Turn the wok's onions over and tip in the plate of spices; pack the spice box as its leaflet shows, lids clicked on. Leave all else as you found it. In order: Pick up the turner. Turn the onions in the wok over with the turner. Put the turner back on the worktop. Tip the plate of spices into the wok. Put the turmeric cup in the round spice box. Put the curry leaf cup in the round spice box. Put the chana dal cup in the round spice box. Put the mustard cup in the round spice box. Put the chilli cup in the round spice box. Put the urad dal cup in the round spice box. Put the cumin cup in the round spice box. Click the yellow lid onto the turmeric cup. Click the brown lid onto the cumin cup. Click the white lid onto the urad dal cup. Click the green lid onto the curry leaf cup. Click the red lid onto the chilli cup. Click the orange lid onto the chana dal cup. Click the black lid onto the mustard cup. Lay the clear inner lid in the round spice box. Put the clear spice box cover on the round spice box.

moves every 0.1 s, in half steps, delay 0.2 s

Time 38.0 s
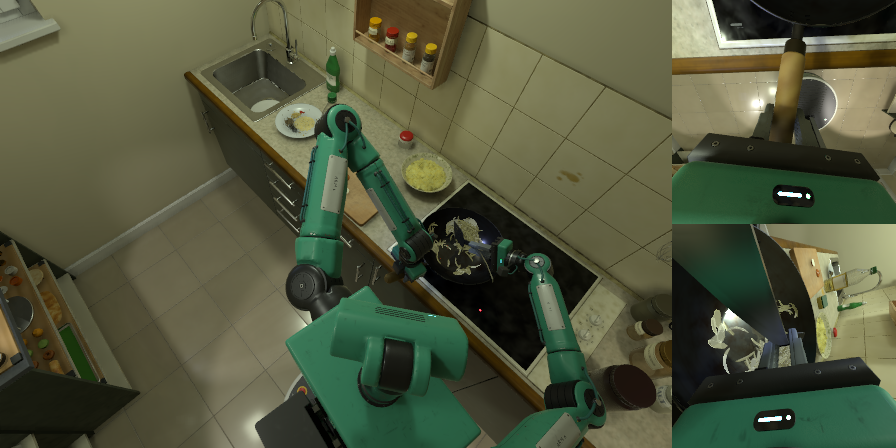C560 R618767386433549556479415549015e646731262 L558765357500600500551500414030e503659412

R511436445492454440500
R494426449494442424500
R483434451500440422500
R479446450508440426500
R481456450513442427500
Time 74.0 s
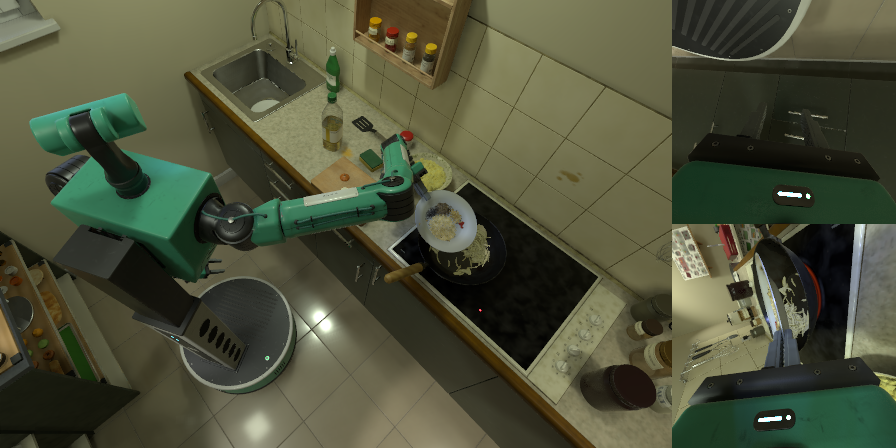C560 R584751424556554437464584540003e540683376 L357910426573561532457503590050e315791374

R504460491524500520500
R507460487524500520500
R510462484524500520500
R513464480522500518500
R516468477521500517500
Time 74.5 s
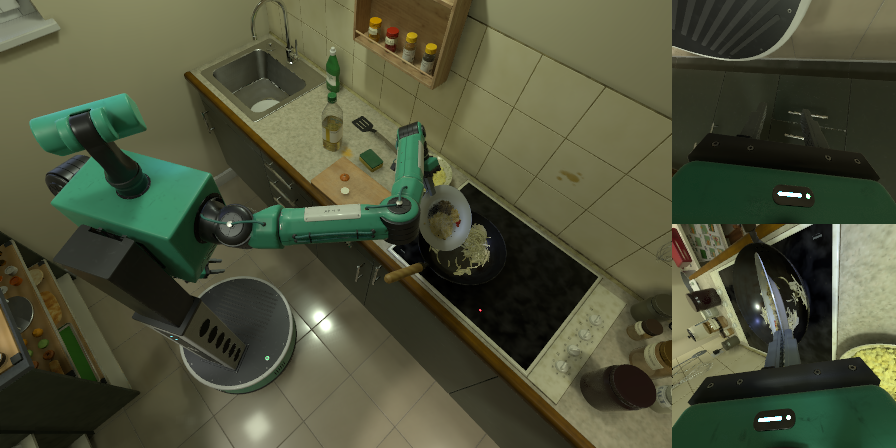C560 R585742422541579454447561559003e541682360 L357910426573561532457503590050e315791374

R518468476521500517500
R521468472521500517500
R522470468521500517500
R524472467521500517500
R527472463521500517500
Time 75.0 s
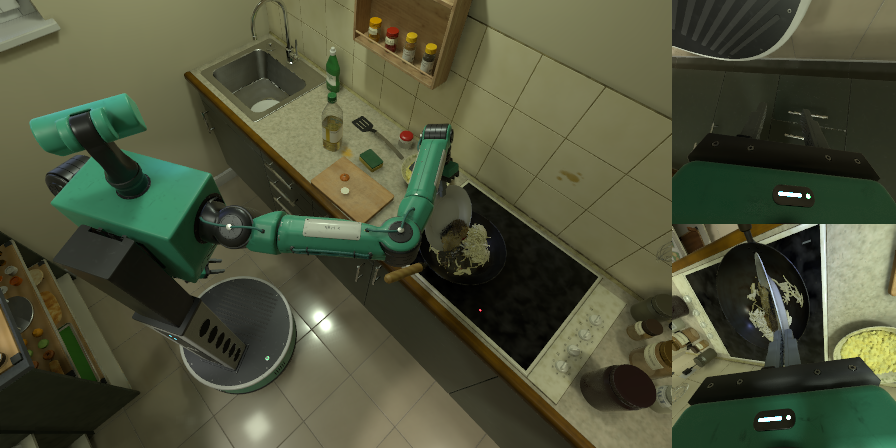C560 R591735416524593473438536570003e541686346 L357910426573561532457503590050e315791374

R532474460522500518500
R536476455522500520500
R538476452522502520500
R538478452524502520500
R538480452524500520500
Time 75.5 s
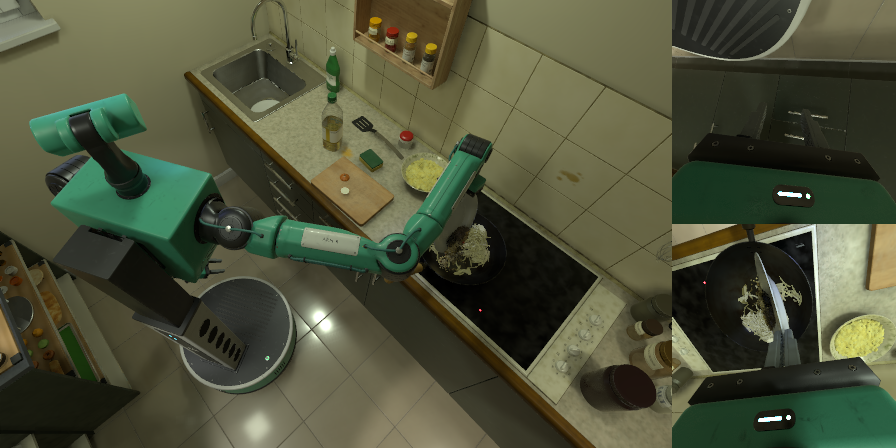C560 R600729406504600495433507574003e540690338 L357910426573561532457503590050e315791374

R538482452522500518500
R530486460519500515500
R516490475512500511500
R484492515505500505500
R462494538502500500500
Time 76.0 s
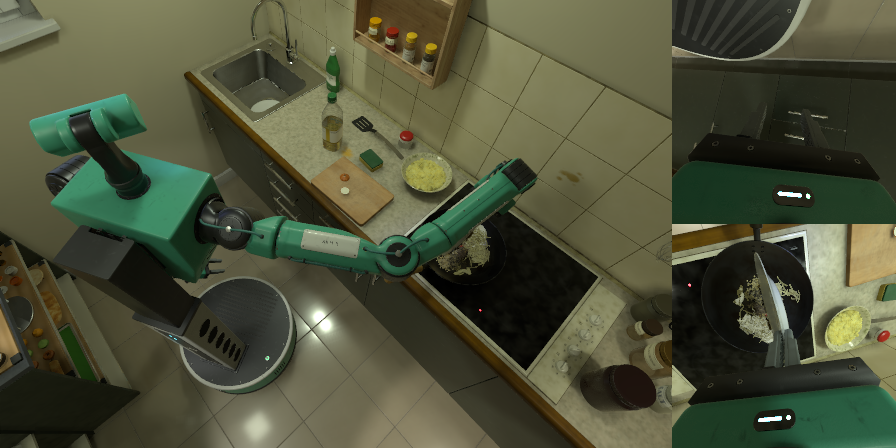C560 R610726394486598516435479573003e540690337 L357910426573561532457503590050e315791374

R502494492
R561492424
R548494438
R474498523
R428496575
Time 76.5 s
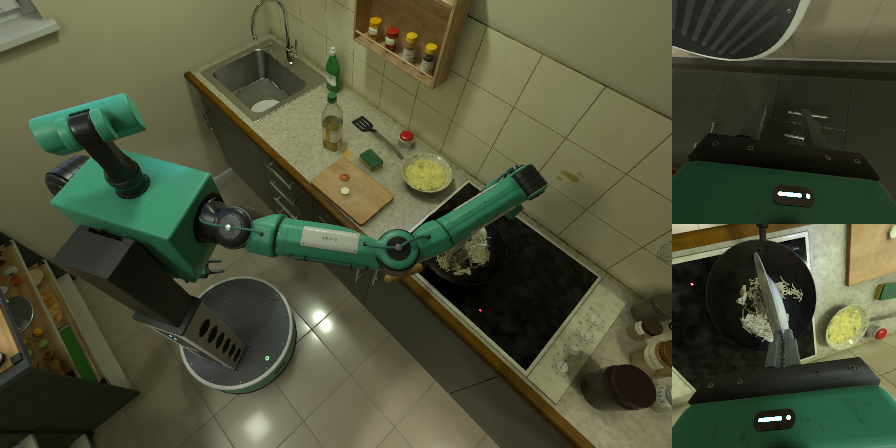C560 R615726389484597517436477573003e540688340 L357910426573561532457503590050e315791374

R475490519502500500500
R551490434
R556496429e506474534
R499500496500500500500
R464494537
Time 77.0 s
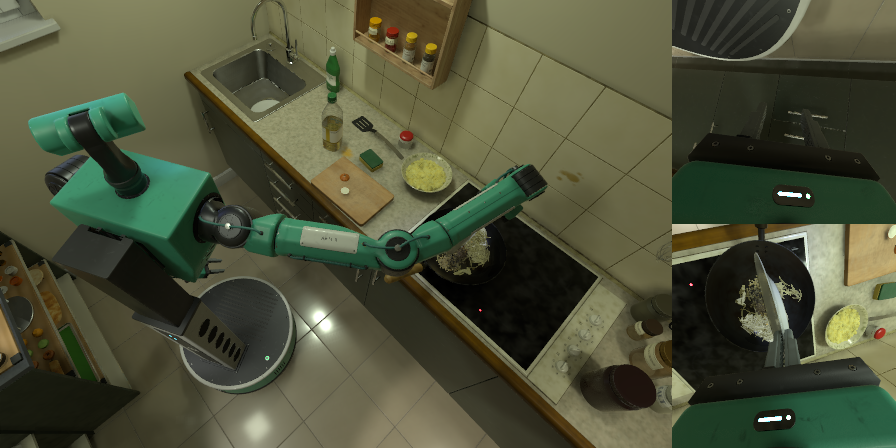C560 R615725389484597518436476573003e540689339 L357910426573561532457503590050e315791374

R469490525
hold
R497496495
hold
hold
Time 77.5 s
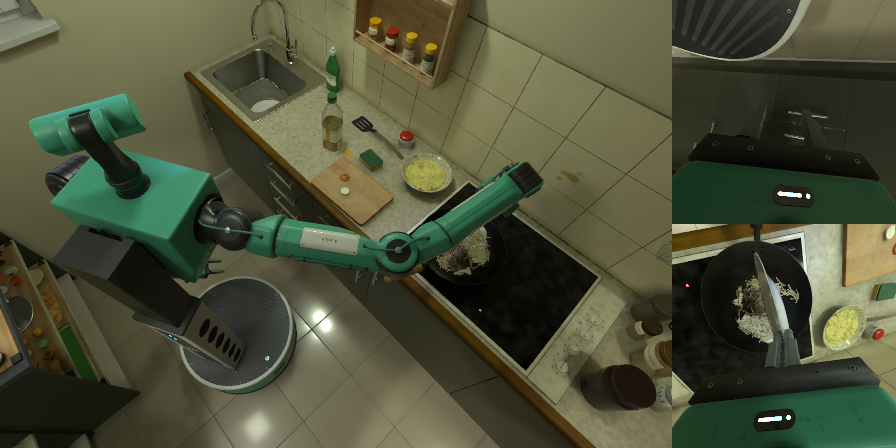C560 R611725393484597518435476573003e540689338 L357910426573561532457503590050e315791374

hold
hold
R496494499502500500500
hold
hold
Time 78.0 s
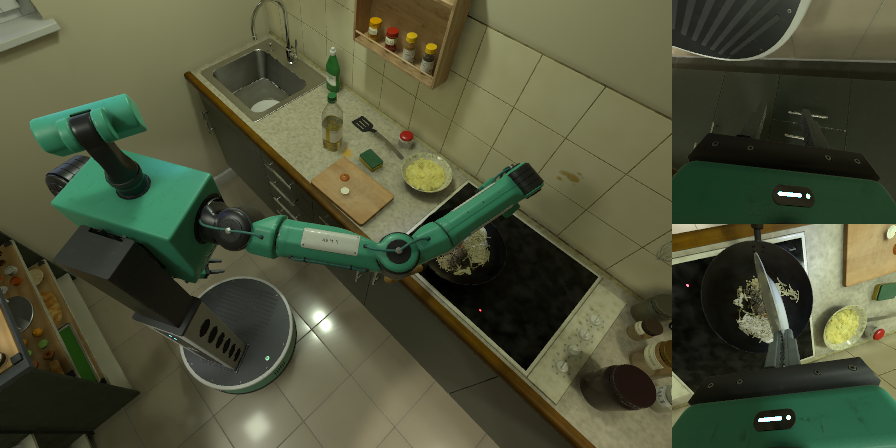C560 R611726393484597518435476573003e540689338 L357910426573561532457503590050e315791374

hold
hold
hold
hold
hold
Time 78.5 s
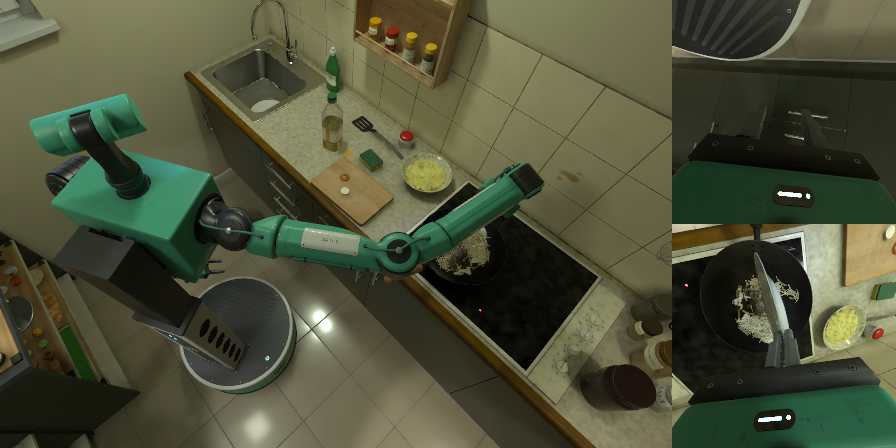C560 R611726393484597518436476572003e540689338 L357910426573561532457503590050e315791374

hold
hold
hold
hold
hold
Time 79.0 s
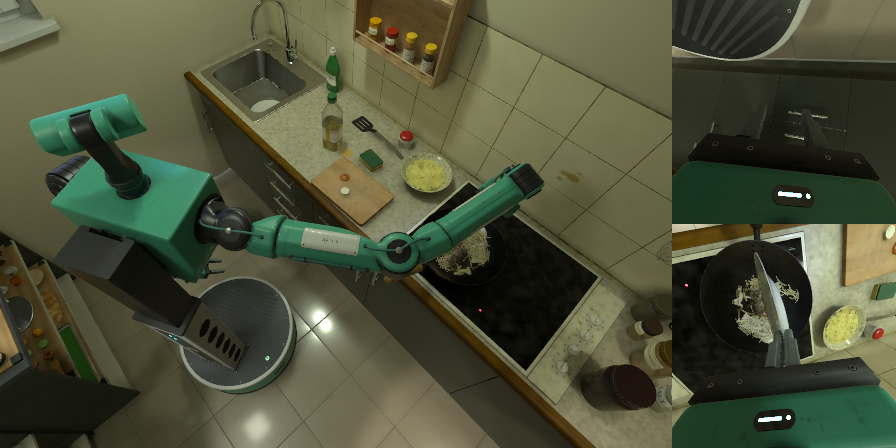C560 R611726393484597518436476572003e540689338 L357910426573561532457503590050e315791374

R494494499
R486492509495500495500
R474488523486500488500
R454482546474500479500
R435478566466500469500
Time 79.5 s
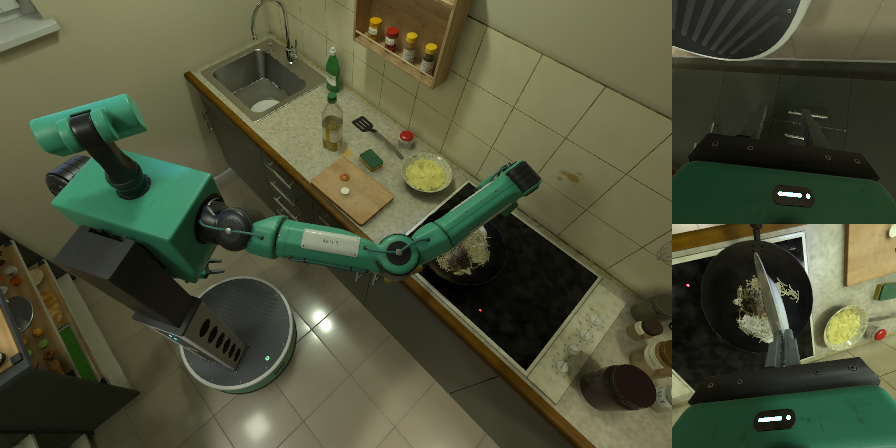C560 R610726395487598515435480573003e540689338 L357910426573561532457503590050e315791374

R425476579459498463500
R425478579456500463500
R431490572454500460500
R435498566456496459500e504460567
R426490567465490465500e502456570
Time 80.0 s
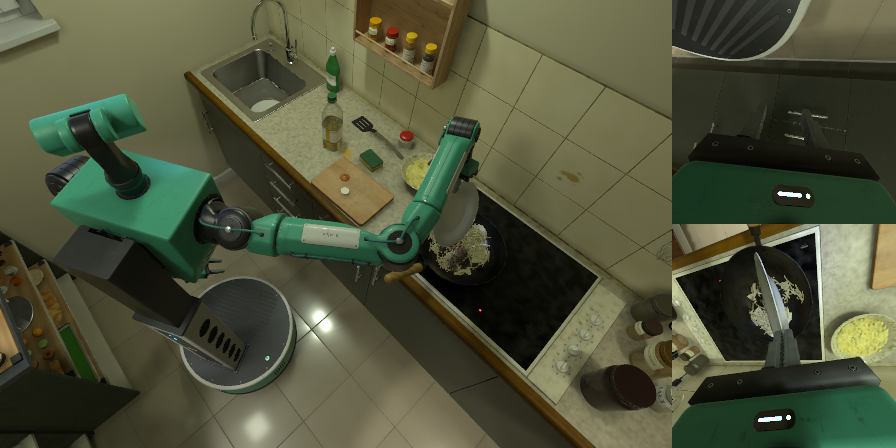C560 R593721413518596479436528572003e540686342 L357910426573561532457503590050e315791374

R415472572474482473500
R406462574482474481500
R404458575489470487500
R406458576492470490500
R405460578493470488500e485458570
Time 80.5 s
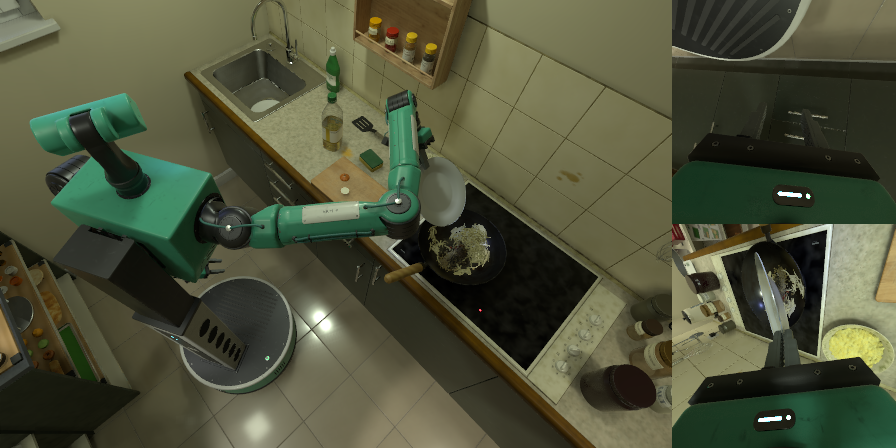C560 R575718431545580461440560553003e541676360 L357910426573561532457503590050e315791374

R403462579493470488500e480454575
R403462579493470486500e475454578
R401464579493470486500e466448580
R401466579495468486500e458440580
R401468579496468485500e454444581
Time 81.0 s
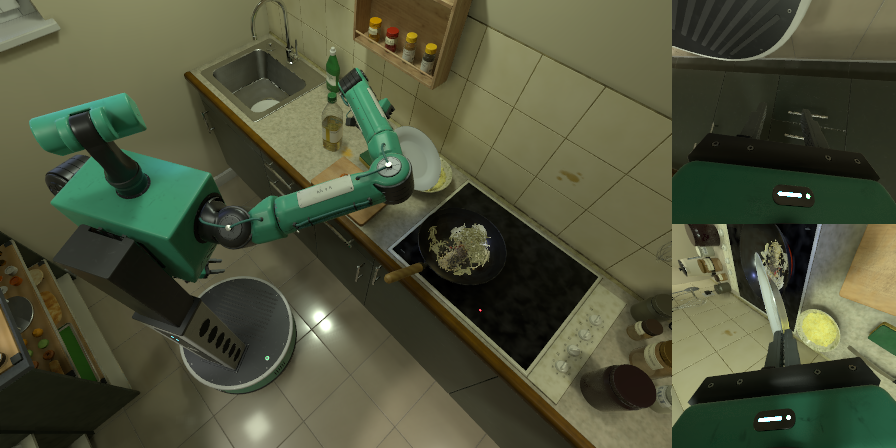C560 R547708455565571473434570528003e536666378 L357910426573561532457503590050e316791374

R401470579497470485500e451458585
R400474581497470485500e442458585
R400476583498468483500e428446584
R400478583500468484500e425452581
R398480582500470484500
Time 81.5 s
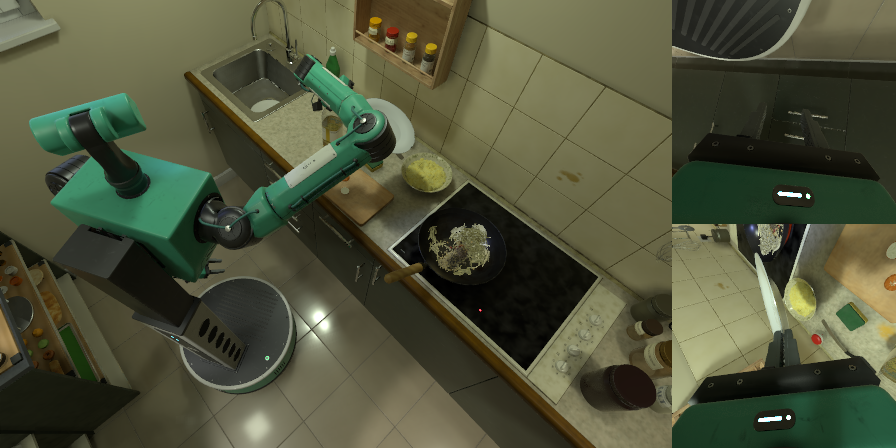C560 R521702477578562492438578507003e524652399 L357910426573561532457503590050e316791374

R398484582502470484500
R397486584502468484500
R398488582504468484500
R398490582504468484500
R398494582506468485500e417498564
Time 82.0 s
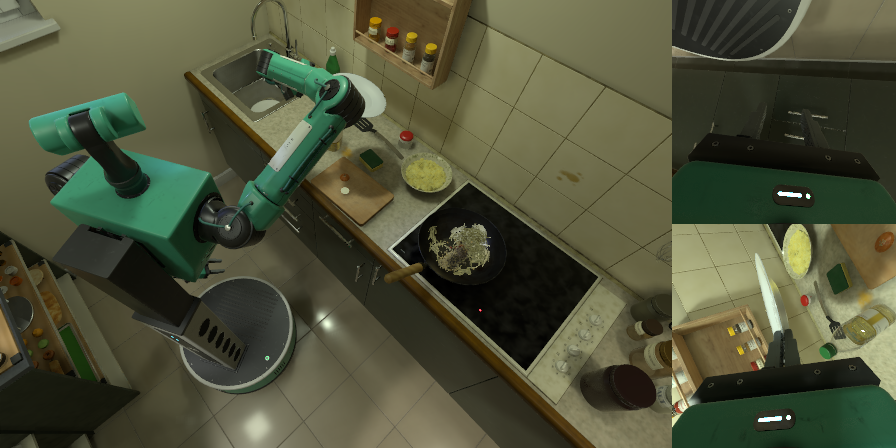C560 R493698501584552516449586490003e505644420 L357910426573561532457503590050e316791374

R395496584506470483500
R395498584508470483500
R397502584508468485500
R398506582507468487500e428530551
R400510581510470486500e429536549
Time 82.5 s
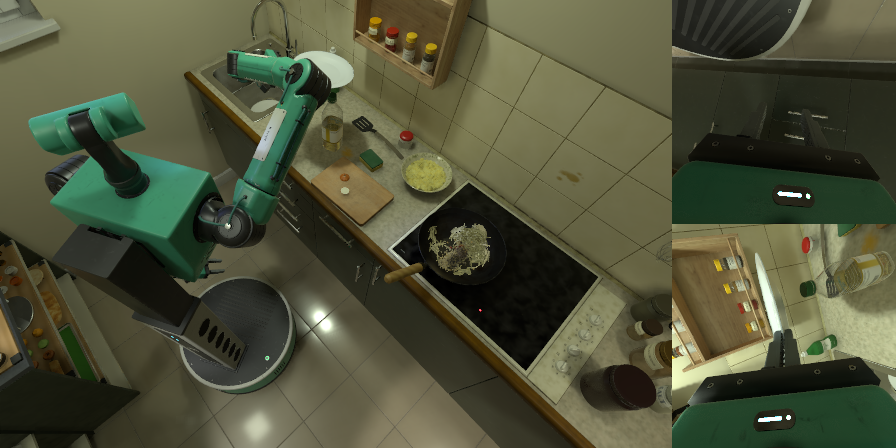C560 R468698522582541540463591482003e484645436 L357910426573561532457503590050e315791373

R408526574511472488500
R421546563509476490500
R453576540506486493500
R486598517
R503610503
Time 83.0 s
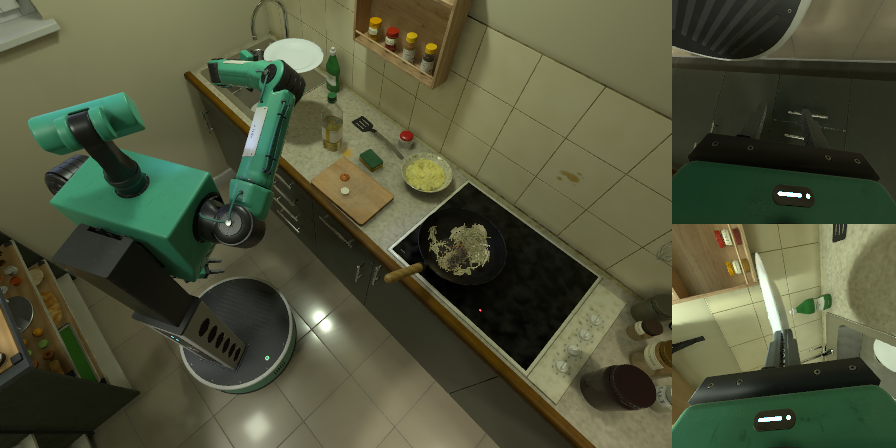C560 R440707544570529565479596480003e466654448 L357910426573561532457503590050e315791373

R509612498502500499500
R505610497
R505610497
R504610499
R502612499
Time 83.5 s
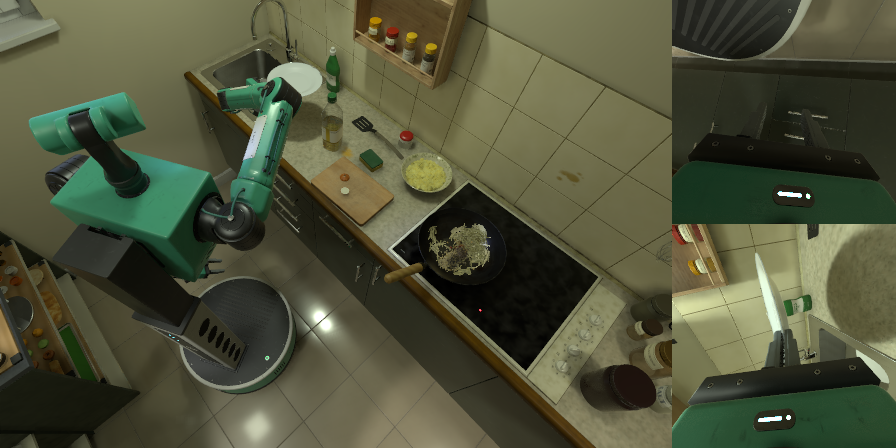C560 R440738546570529566479596480003e461672455 L357910426573561532457503590050e315791373

R502610499
R504608499
R503604497
R503598497500500500500
R501578496494500507500
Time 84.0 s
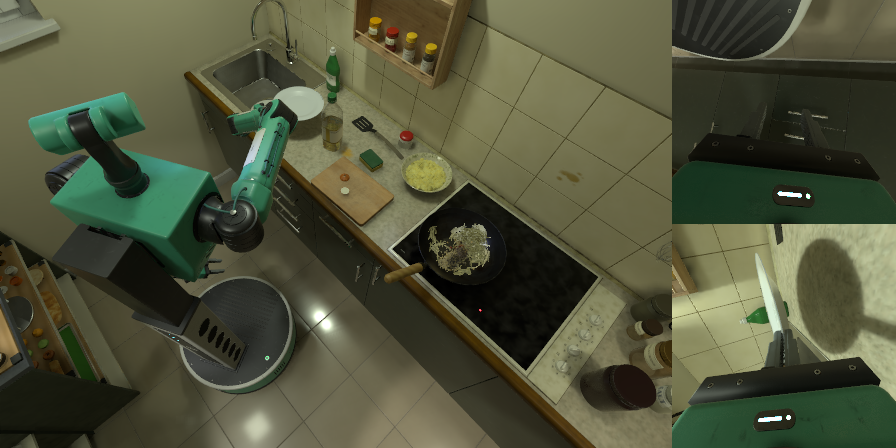C560 R441769547570529566479596480003e456694458 L357910426573561532457503590050e315791373

R499558496488500514500
R501540496488500514500
R501528496491500510500
R497520495492500508500
hold
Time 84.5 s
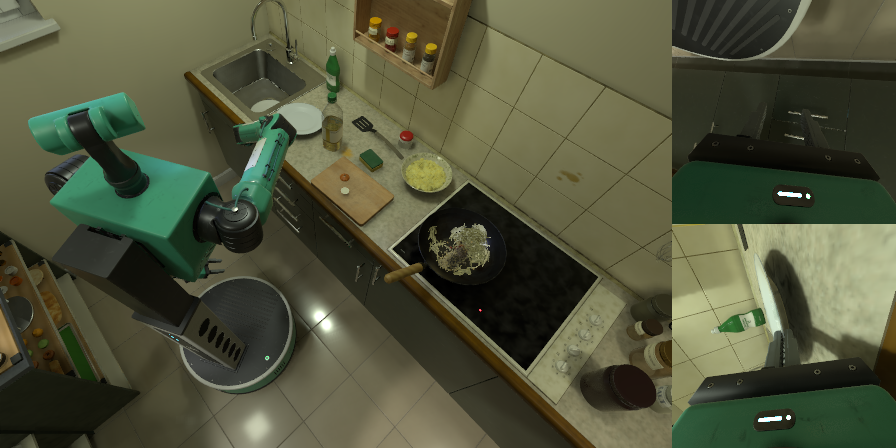C560 R441786546567539563471592473003e454707457 L357910426573561532457503590050e315791373

hold
hold
hold
hold
R501502496497500505530 L497484503498508501483
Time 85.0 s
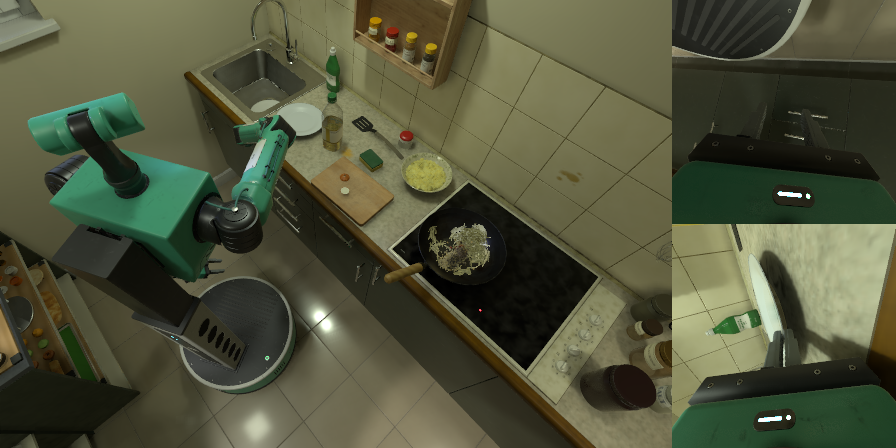C560 R441788546567541562470591472004e454709457 L357910426573561532457503590050e316791374

R499502496 L494466509495518505500
R491498487 L488436516489532510500
R477494474498498501500 L483410521485544513500
R463478464e495474505 L479394526482552514500
R465462457497502503500 L477388527482554516500
